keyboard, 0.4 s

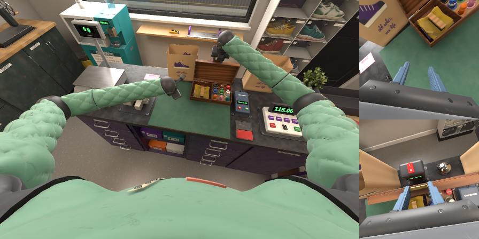R 264 556 820, 9 88 47, 98 0 -19, 44. L -15 654 611, 24 82 52, 48 37 -80, 48. Base. Head 0 58. Camera 1680, 0 85 52, 100 0 0

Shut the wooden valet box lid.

R> a6 f1 s32 i3 l1 x3
